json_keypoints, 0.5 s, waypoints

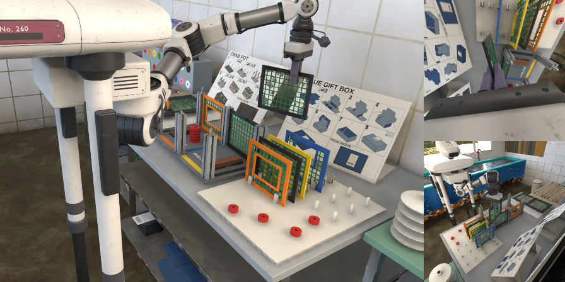R 781 -4 1125, 1 0 -100, -94 -33 -1, 4. Base. Camera -85 -803 1405, 53 75 -41, 83 -55 6
{"arm": {"points": [780.0, -3.5, 1245.2, 792.1, 0.2, 1125.3, 769.4, -7.8, 1125.2]}, "base": [0.0, 0.0, 0.000]}

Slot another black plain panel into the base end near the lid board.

{"arm": {"points": [725.7, 186.8, 1243.7, 732.6, 194.6, 1123.7, 719.3, 179.6, 1123.6]}}
